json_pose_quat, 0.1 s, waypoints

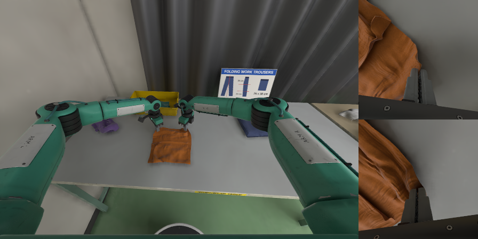R 701 -45 40, -1 0 -100, 83 -56 -1, 2. L 694 145 41, 0 -1 -100, 83 56 -1, 3. Base. Head 0 42. Camera 141 1 631, 74 0 -67, 0 -100 0
{"right": {"position": [0.701, -0.045, 0.040], "rotation": [0.001, -0.883, -0.468, 0.003], "gripper": 0.002}, "left": {"position": [0.694, 0.145, 0.041], "rotation": [0.000, 0.467, 0.884, -0.004], "gripper": 0.003}, "base": [0.000, 0.000, 0.000], "head": [-0.001, 0.733]}

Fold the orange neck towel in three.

{"right": {"position": [0.675, -0.046, 0.071], "rotation": [0.003, -0.830, -0.558, 0.006], "gripper": 0.000}, "left": {"position": [0.669, 0.146, 0.069], "rotation": [0.000, 0.567, 0.824, -0.005], "gripper": 0.006}, "head": [-0.007, 0.733]}
